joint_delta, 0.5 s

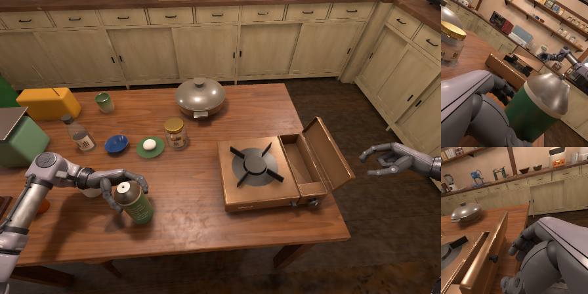R joints 61 24 40 67 -86 -9, 686 -323 872, -18 73 -66, 97 23 -1, 35, tips 15 22 124, 23 72 125, 5 72 125, -11 40 66, -27 38 59. L joints 15 48 81 120 -91 -4, 434 340 816, -47 -81 -34, -86 50 0, 69, tips 15 -6 124, 24 -90 125, 5 -89 125, -11 -40 66, -27 -38 59. Torso joints 619. Base. Head 14 52. Camera 233 19 1406, 60 15 -78, 25 -97 0

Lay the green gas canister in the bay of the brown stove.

R499500501500500500501t500500500i500500500m500499500r500500500l500500500 L499500501501501500480t500491500i499507500m500506499r500500500l500500501 B500500500 E501500
